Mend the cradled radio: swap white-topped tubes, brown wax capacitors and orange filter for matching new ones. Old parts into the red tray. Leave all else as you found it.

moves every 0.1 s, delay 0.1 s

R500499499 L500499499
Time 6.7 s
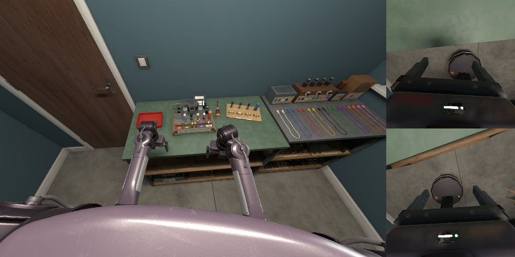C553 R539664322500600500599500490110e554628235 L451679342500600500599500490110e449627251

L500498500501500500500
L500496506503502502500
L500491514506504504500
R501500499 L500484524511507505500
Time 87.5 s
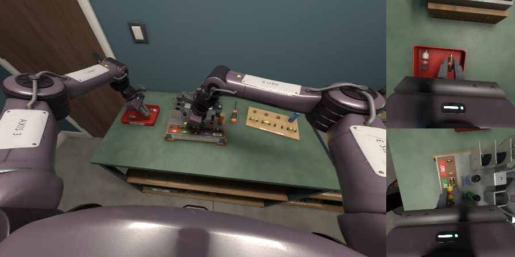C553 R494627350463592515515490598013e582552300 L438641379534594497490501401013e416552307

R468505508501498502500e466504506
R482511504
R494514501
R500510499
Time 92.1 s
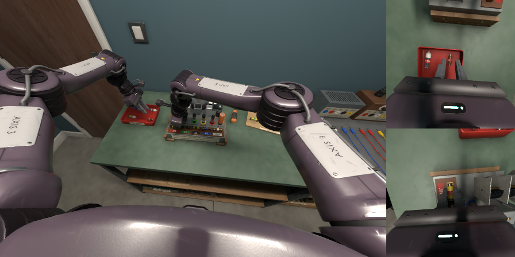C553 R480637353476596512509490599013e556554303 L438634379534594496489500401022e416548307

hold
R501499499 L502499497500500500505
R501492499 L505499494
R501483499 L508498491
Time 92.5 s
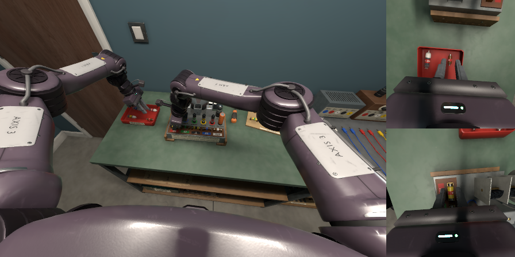C553 R480637353476596512509490599025e556554303 L438634379534594496489500401022e416548307

R504476497 L514496486
R508474494501501499500 L521496481
R520482488501502500500 L527495477
R532493482500502500500 L531494474500499500500
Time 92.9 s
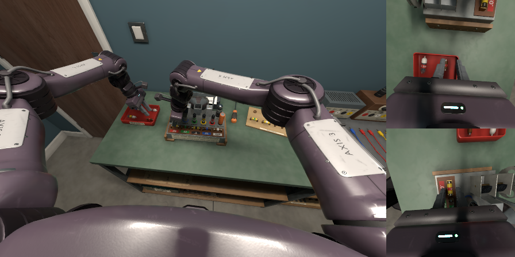C553 R482628353477596513510489599025e559549303 L444633373534594496489500401027e410548303

R541500478499503500500 L534494474
R545502475500504500500e548501492 L534494475
R546503475500504500500 L534494477
R546503476500503500500 L535494479
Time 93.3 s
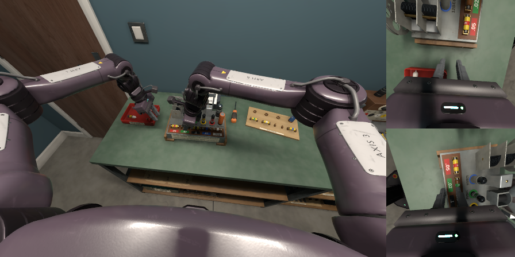C553 R498627344477596514515489598025e579549301 L458631363534594497490500401027e403548299

R548503479499503500500 L536494482e509497506
R550503485499504500500 L538494484500500500500e510496508
R551504492500504500500 L539493487e514499510
R551504499500503500500 L539493489
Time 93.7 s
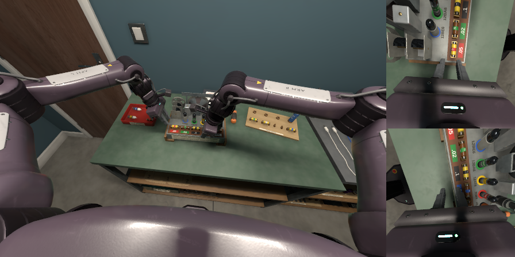C553 R519628336478596515520489597025e600551293 L474629355534594497490500401027e405548300

R550502508500503500500 L537491493
R549503514499503499500 L531494494500499500500
R546502521499503499500e514497488 L523495497
R543501526500503500500e509498492 L515497498
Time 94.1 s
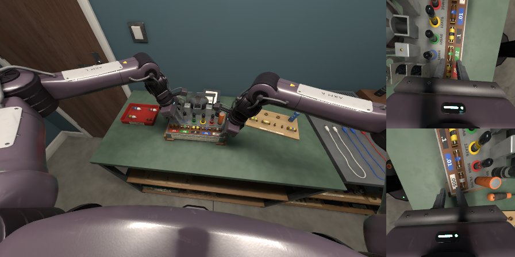C553 R541629339479596516525489596025e613552282 L490625352534594497491500400027e411547305

R542501529e504498496 L508498498
R541502529500502500500
R540501530500503499500
R540501530500503499500
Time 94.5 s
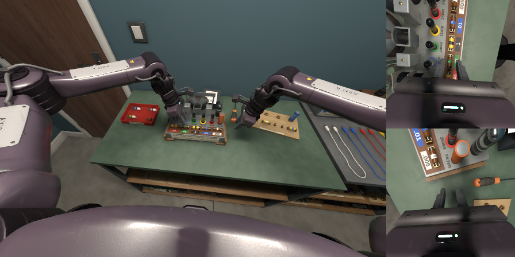C553 R560630352479596516529490595025e615550279 L494624352534594497491500400027e414547306

R540501530501503500500
R540501530501502500500
R541501529500502499500
R540502529500503499500
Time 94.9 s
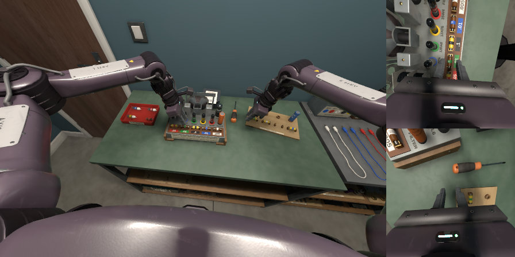C553 R579631366480596517532490594025e612550283 L494624352534594497491500400027e414547306

R534504526501503500500
R527508520
R517512511501501499500
R507514504
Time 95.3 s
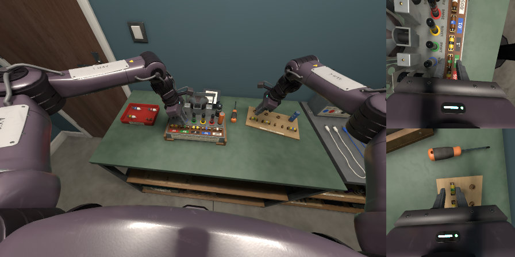C553 R594634378480596518535490593025e601552291 L494624352534594497491500400027e414547306

R502510499
hold
R499500497
hold
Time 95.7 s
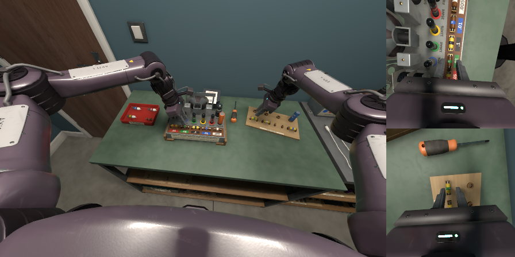C553 R597638379481596518535489593025e598555293 L494624352534594497491500400027e414547306

hold
hold
R498499497
R497499496 L499500500
hold
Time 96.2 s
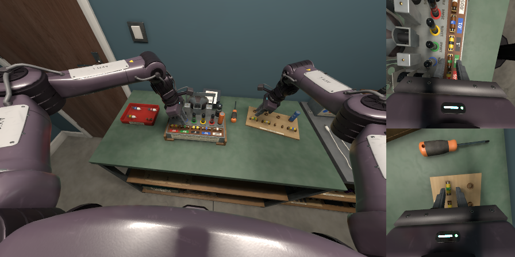C553 R596638379481596518535489593025e598555293 L494624352534594497491500400027e414547306

L499499500
hold
R499499497
R499500497 L499501499
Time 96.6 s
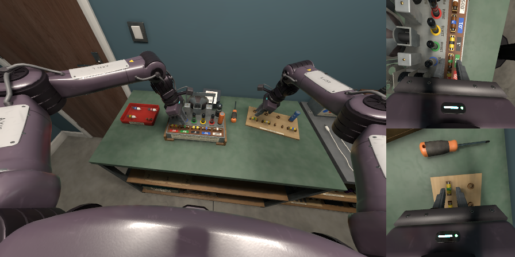C553 R596638379481596518536489593025e598555293 L494624352534594497491500400027e414547306

R500505496 L499506499
R500512496500501500500 L499512498
R500519496 L500519498
R499522496 L500522499
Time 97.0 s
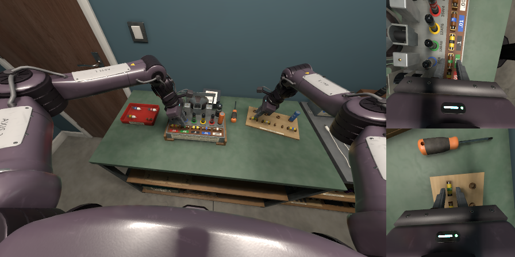C553 R596642379481596519536489593025e598556293 L494628352534594497491500400027e414548306

R499519497 L499520499
R499513497500500500500 L499514499500501500500
R499505497 L499506499
hold
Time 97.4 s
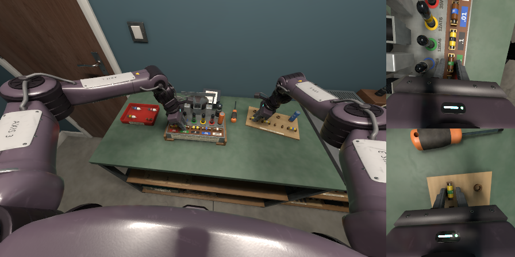C553 R596650378481597518536490593025e596561293 L494636352534594496490500400027e415552307

hold
R499499496500500500475 L500499499500500500473
R499499497
hold
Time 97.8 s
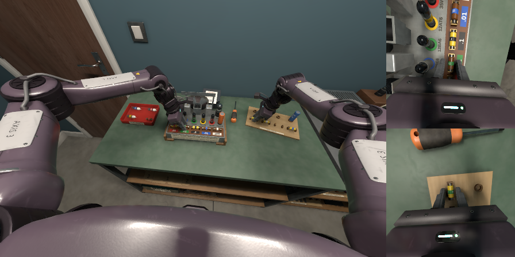C553 R596650378481596518536490593025e596561294 L494636352534594496490500400027e415553307

hold
hold
hold
hold
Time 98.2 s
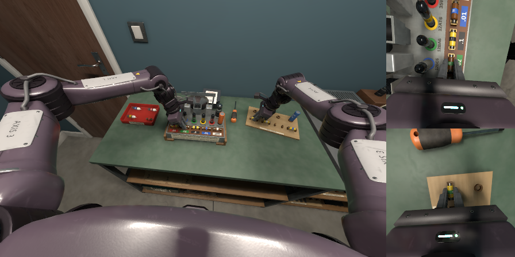C553 R596650379481596518536490593013e596561294 L494636352534594496490500400013e415553307

hold
R499491497 L500493499
R498481496 L499487499
R494469493e510482496 L499480499
R488460489500500501500e514477493 L496477500
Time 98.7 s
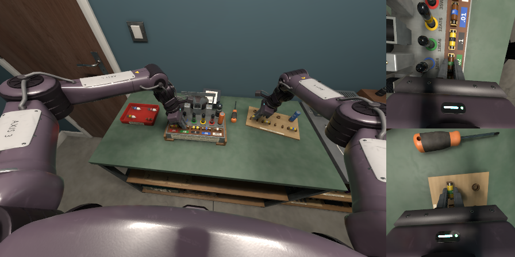C553 R596645378481597518536490593013e598559292 L494634352534594496490499401013e415552306

R478463482499498501500 L485487501502500500500
R467472477499497502500 L473494507503500500500
R459482475499497502500 L461498511503500499500
R456491473499497502500 L454499515504500499500e478495486
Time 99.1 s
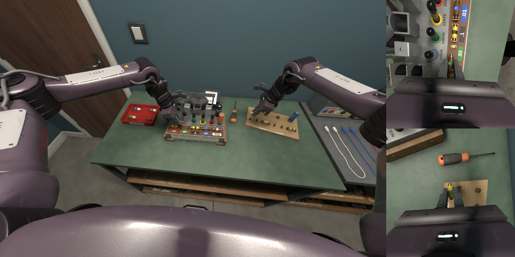C553 R585631371479596517534491594013e608551286 L485629355534594499490503401013e410549304

R454496472499497502500 L453498519505500500500e483494488
R455497471499497503500 L455497524505500500500
R456497471499497503500 L458498529504500500500
R456499471499497503500 L461499532503500500500
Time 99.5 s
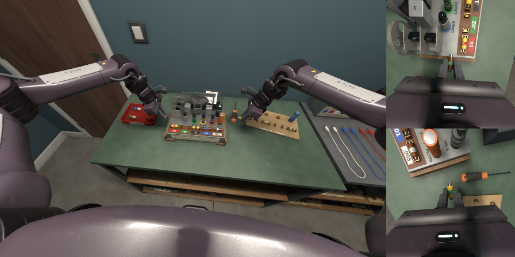C553 R565629359475596515530493595013e613551282 L465628365535593506490510401013e402548298

R455498474499496503500e497500504 L464498535503501500500
R454497477499496502500 L465498536503500500500
R452497482499496502500 L466500535503500500500
R450497486499496503500 L467505532503500500500
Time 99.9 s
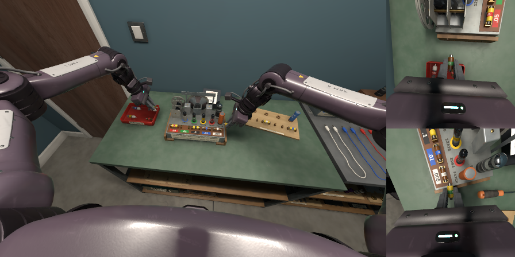C553 R544628348471595512525495597013e613552282 L449627381536593509489514402013e406547301

R449497492499496504500 L475515524503500501500
R449497498499496504500 L484524515503500501500
R449496504500495503500e465500523 L493525507
R450496508500495503500e462497523 L498519501
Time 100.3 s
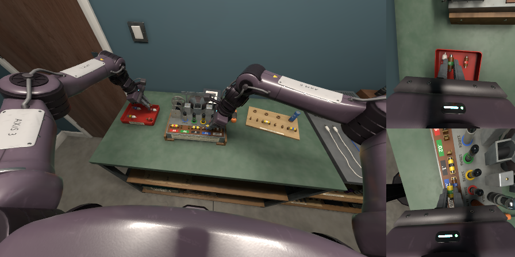C553 R521627346466594509519498598013e603554290 L439635391535593512489517402013e415551307

R451496509499496504500 L500509498
R453497510499496504500
R460501509500496503500
R471506506500497502500
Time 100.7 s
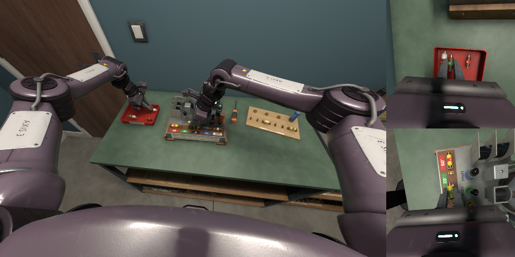C553 R500626350461592505512500599013e586553299 L439639391535593513489518402013e417554307

R484511503
R495514501
R500509499
hold
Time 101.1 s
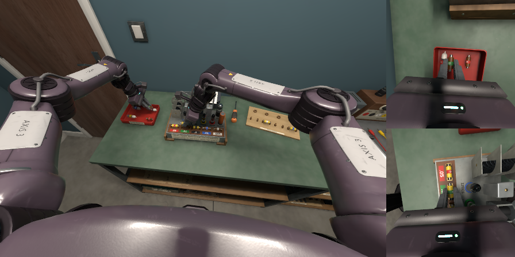C553 R493631352460591504510500599013e578556301 L439639391535593513489517402013e417554307

L501499497
hold
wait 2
R502499499 L502499497
R504499500 L502498496
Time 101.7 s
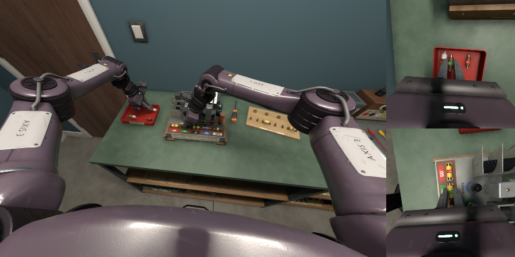C553 R493631352460591504510500599013e577556301 L439639391535593513489517402013e417554307

L502498496
hold
hold
R500500498 L501500497
